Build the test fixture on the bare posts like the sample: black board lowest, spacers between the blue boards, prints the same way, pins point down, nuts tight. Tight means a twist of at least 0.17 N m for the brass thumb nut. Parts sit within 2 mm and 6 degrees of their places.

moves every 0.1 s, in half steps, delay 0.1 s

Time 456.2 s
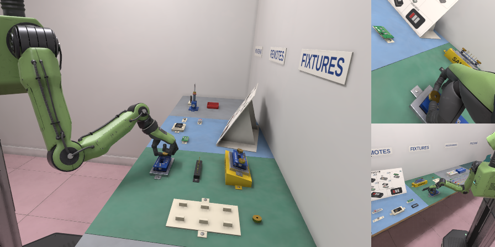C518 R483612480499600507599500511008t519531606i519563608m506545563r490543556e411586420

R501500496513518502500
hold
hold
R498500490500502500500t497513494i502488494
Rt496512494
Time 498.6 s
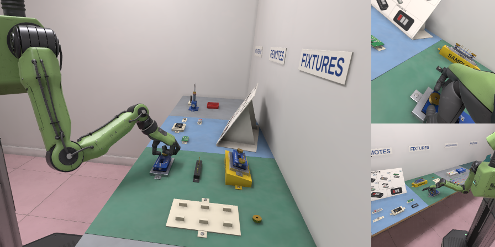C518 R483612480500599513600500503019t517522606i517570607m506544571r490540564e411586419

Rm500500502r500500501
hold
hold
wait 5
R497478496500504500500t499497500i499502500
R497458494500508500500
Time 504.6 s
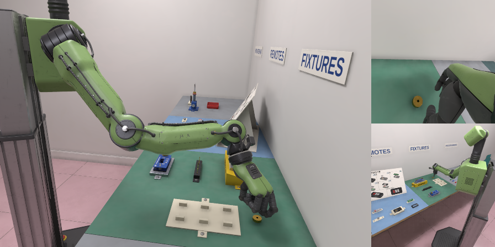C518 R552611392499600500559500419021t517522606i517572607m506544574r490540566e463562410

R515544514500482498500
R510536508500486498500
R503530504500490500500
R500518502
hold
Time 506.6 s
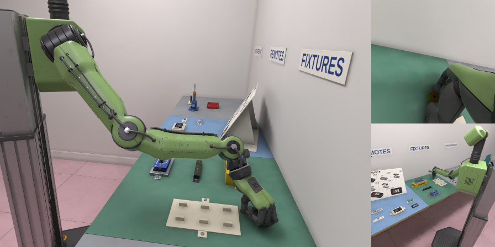C518 R554620394500600500567500426012t517527607i518564608m506544574r490540566e463563413

Rt500500499
Rt500501499i500497499m500500497r500501498
Rr500500497
Rt500503499i500496499m500500497
Rt500503499m500500497r500500497
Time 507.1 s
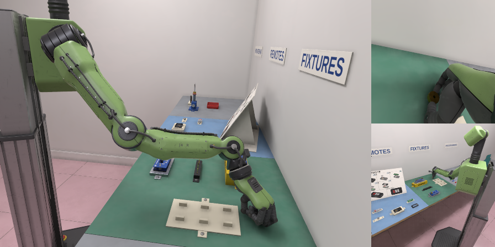C518 R554620394500600500567500426011t517528606i518563608m507544571r490540563e463563413

Rm500500497r500500497
Ri501496498m500500497
Rm500500497r500501498
R500484500500502500500
R500456500498508502500
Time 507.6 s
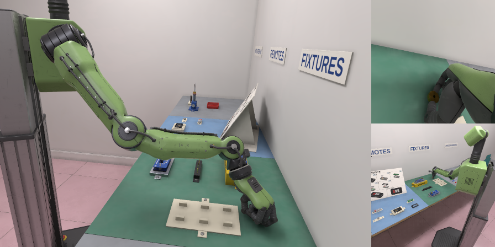C518 R554619394499600500567500426010t517529606i518564608m507544567r490541560e463563413

R502424500498512502500
R502402502500516502500
R498396511500514500500
R492398522498510500500
R480422546499496504500
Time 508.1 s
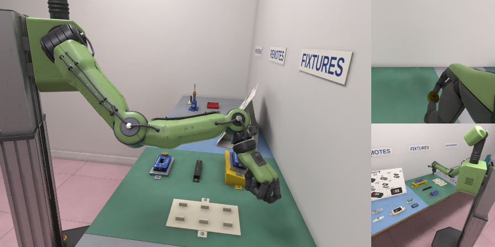C518 R554596396499600499559500419010t518529606i518564608m507544567r490541560e466559410

R468454575497480509500
R460482596495468509500
R457494601497462507500
R457496603499462504500
R457498603500462502500
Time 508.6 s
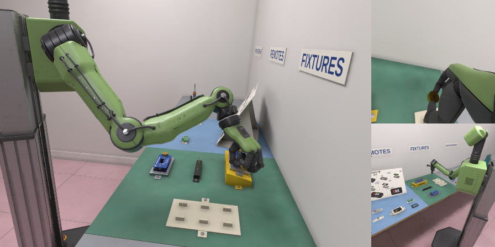C518 R544589418495600495577501436010t518529606i518564608m507544566r490541560e460566414

R457496603502462500500
R458496605504462497500
R458496599506466497500
R461498590508470497500
R468498575508476497500
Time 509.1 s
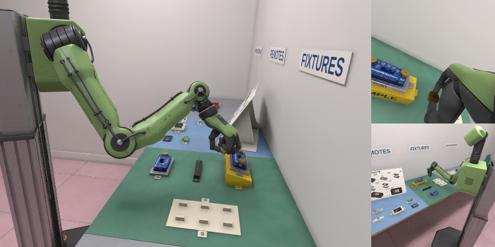C518 R533588442498600497593500463010t518529606i518564608m507544566r490541560e453575422

R478498557506482497500
R486498535504488497500
R495500517502494500500
R499500506
hold
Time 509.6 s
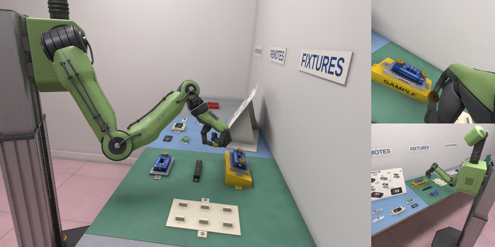C518 R529587450500600500596500472010t518529606i518564608m507544566r490541560e450578426

hold
B500500499
B499500494
B499500486
B499500476
B499500468
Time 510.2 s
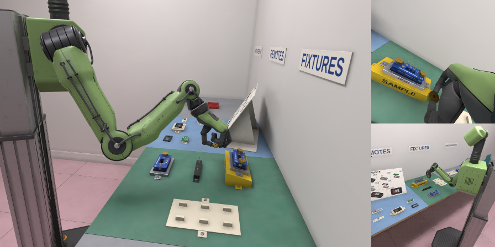C518 R529587447500600500595500470010t518529606i518564608m507544566r490541560e448578424

R500500498 B498500461
B498500454
B498500447
B498500441
R500500498 B497500436
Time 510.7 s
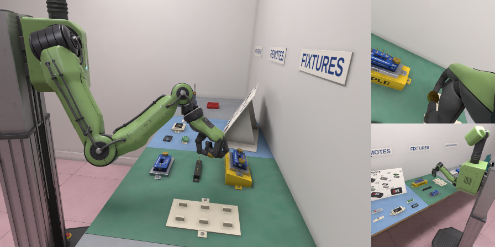C518 R521587423500600500590500455010t518529606i518564608m507544566r490541560e437578412

B497500431
B496500426
B496500421
B496500416
B496500413
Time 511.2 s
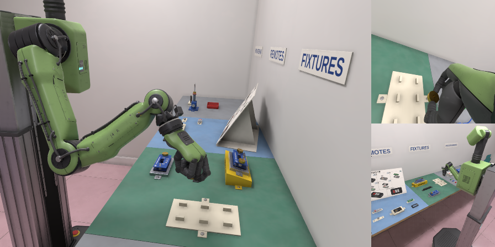C518 R504588392500600500577500436010t518529606i518564608m507544566r490541560e422578401

R498500500500502500500 B496500412
B496500410
B496500409
B496500409
B496500410
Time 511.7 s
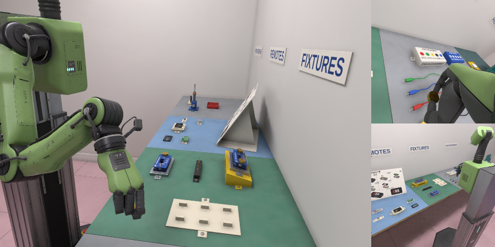C518 R466588354500600500551500414010t518529606i518564608m507544566r490541560e388578390

R500498500 B496500412
B495500414
B496500417
B496500420
B496500425
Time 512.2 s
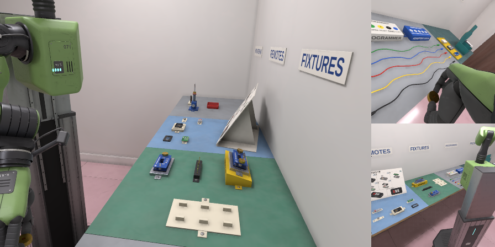C518 R423587333500600500522500403010t518529606i518564608m507544566r490541560e361578390

B496499430
B497499434
B497499441
R502500500 B497499448
B498499455
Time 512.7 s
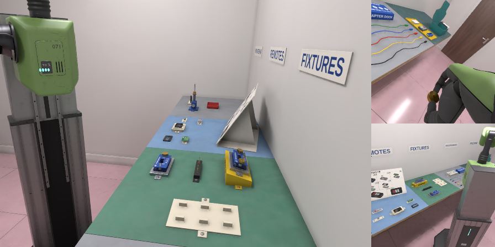C518 R387588326500600500499500400010t518529606i518564608m507544566r490541560e340578396

B498499462
B498499471
R502500500500498500500 B498499479
B499499486
R502500500 B499499494
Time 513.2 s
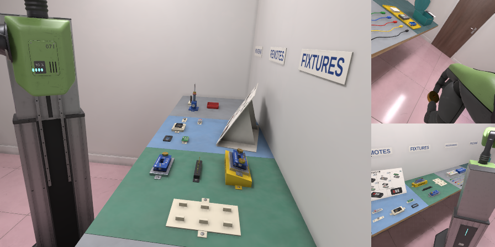C518 R369588326500600500489500401010t518529606i518564608m507544566r490541560e332578400

R502500500 B495499499
B485499501
B473499498
B462500491
Rt501501500r500500499 B452501487
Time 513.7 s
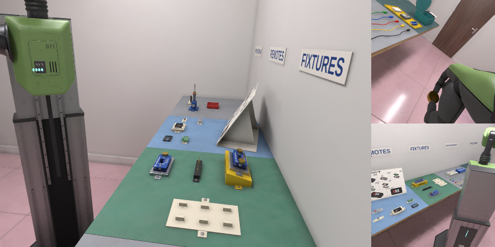C518 R370588330500600500491500400010t518529606i518564608m507544566r490541560e331578404

B444501488
B437501490
B433502491
B430502492
B429502494
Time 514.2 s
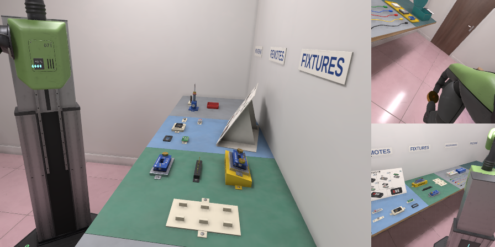C518 R353588355500600500489500401010t519528607i518563608m507544566r490541559e315578429

B430502496
B434502497
B441502499
B448502500
B457502501
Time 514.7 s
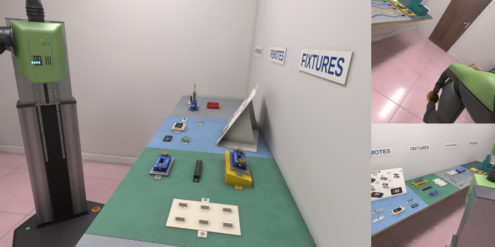C518 R334587385500600500488500401010t519528607i518563608m507544566r490541559e297578459

B467502502
Rt499502499 B478502503
hold
B499502508
B503502514
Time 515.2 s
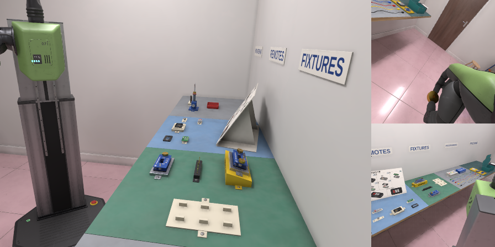C518 R326587399500600500489500401010t518528607i518563608m507544566r490541559e290578472

B505502523
R500498502 B506502533
R502498502 B508502542
B509502550
B511502558
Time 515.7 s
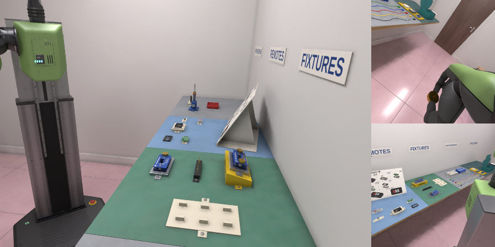C518 R346587396500600500500500400010t518528607i518563608m507544566r490541559e303578465

R502500500 B512502564
B513503570
B514503575
B515503579
R502500502 B515503581
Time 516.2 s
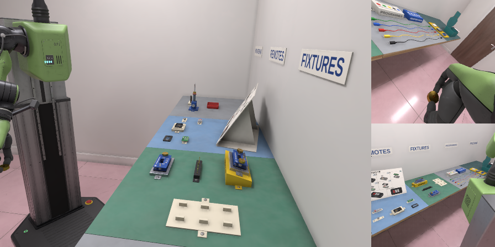C518 R389587400500600500525500403010t518528607i518563608m507544566r490541559e332578455

B515503582
B515503583
B515503581
B514503577
B513503573
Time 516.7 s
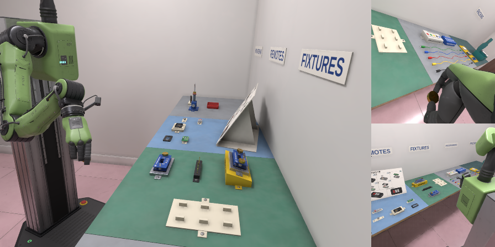C518 R438588419500600500553500415010t518528607i518563608m507544566r490541559e366578454

B512503569
B511503563
B509503557
B508503549
R498498500 B506503542
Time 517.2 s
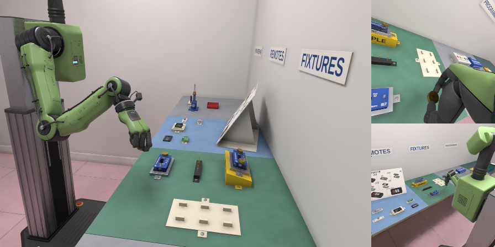C518 R470588443500600500572500430010t518528607i518563608m507544566r490541559e390578460

B505503533
B503503524
R498500498 B502503514
hold
hold
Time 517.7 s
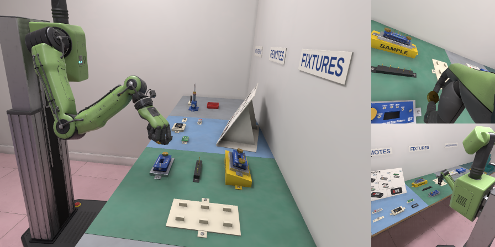C518 R480588453500600500577500436010t518528607i518563608m507544566r490541559e397578463

hold
hold
hold
hold
hold
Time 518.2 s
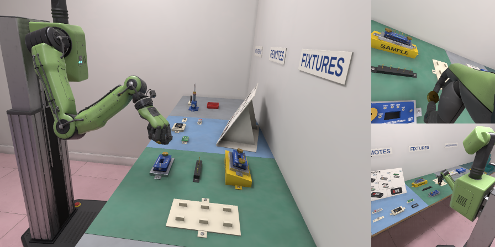C518 R480588454500600500577500437010t518528607i518563608m507544566r490541559e397578463

hold
R501522504500496500500 B500500500
R501544506500494500500
R499560506500492502500
R501558506500492500500
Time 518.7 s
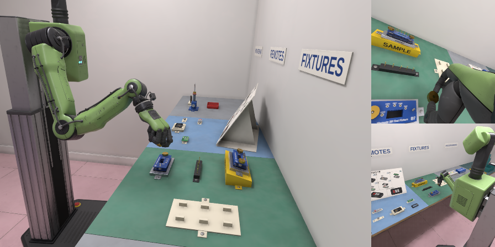C518 R480592454500600500579500438010t518528607i518563608m507544566r490541559e395579464

R501550506500492500500
R501536506
R499520504
hold
hold
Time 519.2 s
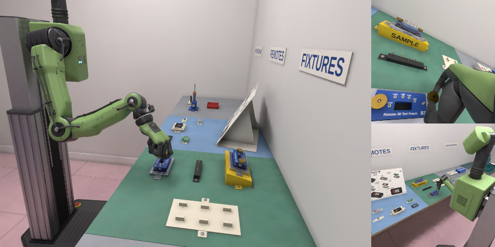C518 R480603456499600501582501442010t518528607i518563608m507544566r490541559e391582466

hold
hold
hold
R502500500500500500500t499502498
hold
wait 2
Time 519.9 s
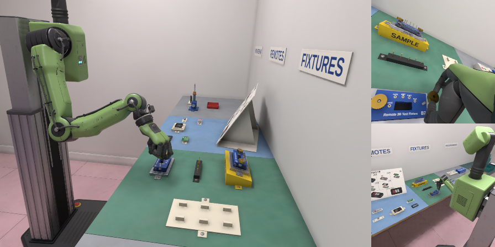C518 R480603455500600501582501442010t517529607i518563608m507544566r490541559e391582466

R500512502500496500500
R501524504500494500500
R501528504500494500500
R500522502500496498500
hold
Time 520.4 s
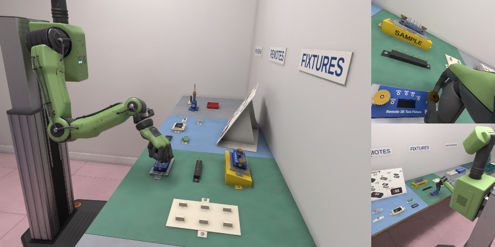C518 R480608456500600500584500445010t517529607i518563608m507544566r490541559e389583467

hold
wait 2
R500504502500498502500
R500506502
R500508502
R500506500
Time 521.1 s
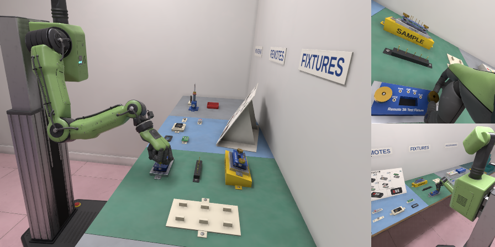C518 R480609456499600500584501446010t517529607i518563608m507544566r490541559e389583467

hold
R500502500
hold
hold
R498506498
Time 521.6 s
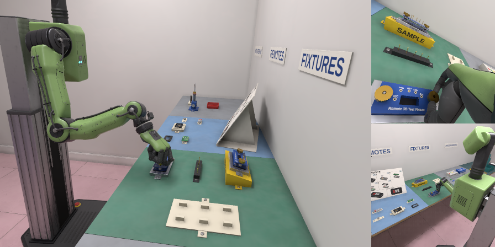C518 R480610456499600500584501446010t517529606i518563608m507544566r490541559e388583467

R498510498500498500500
hold
R500502500
R500502500500500500500
hold
Rt500501499i500497499
Rt500501500i500499500
Rt500499500i500501500
Rt500498500i500502500
Rt500496500i500503500
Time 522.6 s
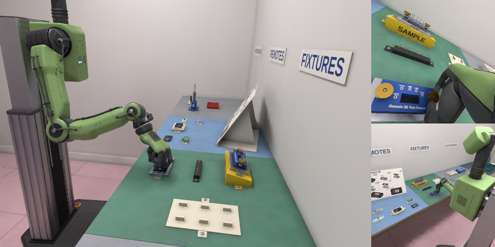C518 R480611456500600500585500447011t518528607i518565608m507544566r490541559e388583467

Rt499495501i499504500
Rt499497500
Rm500500504r500499504
Rt500501499i500501500m500500506r500499505
Rm500500506r500499506
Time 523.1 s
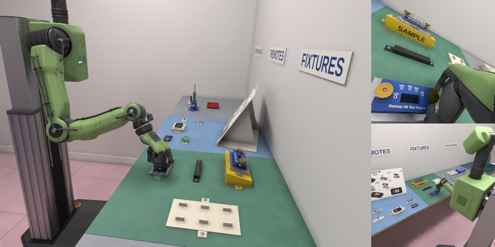C518 R480611456500600500585500447017t517524607i517569608m507543570r490540562e388583467

hold
Rm500500502
Rr500500501
R501500504500498500500
R495500519500492500500
R492500534500488498500
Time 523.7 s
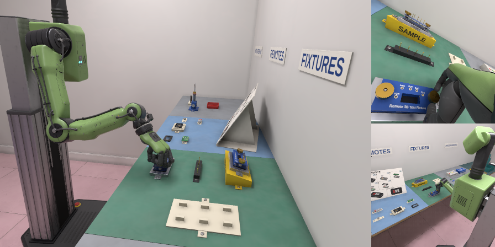C518 R480611457500600500586500449017t517524606i517569608m507543574r490540566e387584468

R491500516500496498500
R490500490500506500500
R483500475500512502500i500497499
R479500473500514502500
R501500471500512500500i500496498
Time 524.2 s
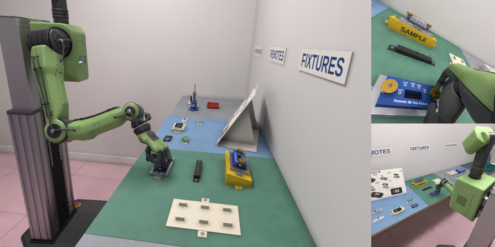C518 R477611456500600500584500446018t517524606i517572608m507543574r490540566e385584467

R530500472i501496498
R537500491500500500500i500499500
R523500514500492500500i500501501
R519498525500488498500
R523498524500488498500t504501500
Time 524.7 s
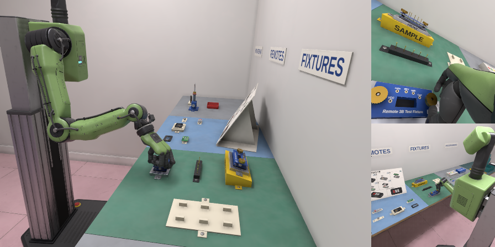C518 R482612456500600500585500447018t514523607i517569608m507543574r490540566e389583468

R503500526500490500500t504502499
R474500527
R465500508500502500500
R475498484500508500500t499500500
R481500475500512500500
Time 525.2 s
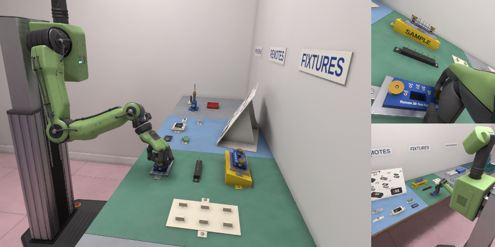C518 R479611459501600500586499449018t518525606i517572609m507543574r490540566e386584469

R481502475500512502500i500497499
R501502469500510500500i500496499
R529500470500508500500i500496498
R535498492500500500500i500499499
R525500516500492500500i500501500
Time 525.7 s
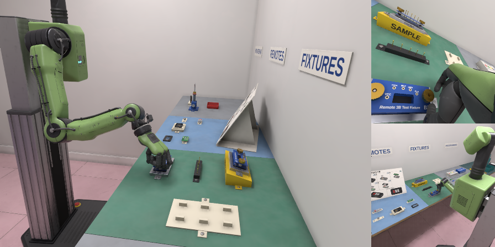C518 R481612453500600500583500444018t515523606i517569607m507543574r490540566e389582466

R519498527500488498500i500501501
R521498527500488498500t504501500
R501500528500490500500t505502499
R474502527500492500500t503503499
R465502506500500500500t501502500
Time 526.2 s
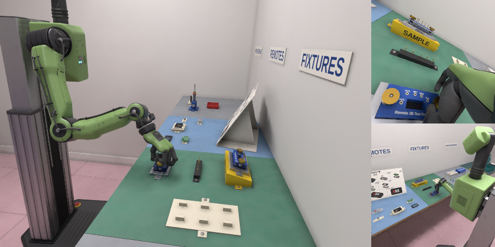C518 R482612460500600500587500451017t518524606i517570608m507543574r490540566e390583469

R475498484500508500500t499500500
R481498475500512502500
R481502475500514502500i500496499
R503502471500512500500
R529500470i500496498
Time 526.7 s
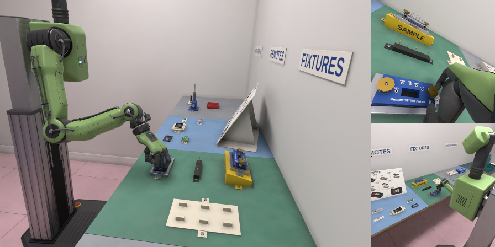C518 R477612455500600500583500444017t517524606i517570608m507543574r490540566e385583466

R535498492500498500500i500499499
R523500516500492500500
R519498527500488500500i500501501
R523498526500488498500
R503500528500490500500t504502499
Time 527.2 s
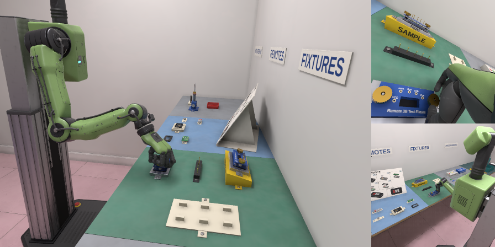C518 R483611457500600500586500449019t516522607i517569608m507543574r490540566e390583469

R474502527500494500500
R465500506500500500500
R475498484500508500500t499500500
R481498475500512500500
R481502475500514502500
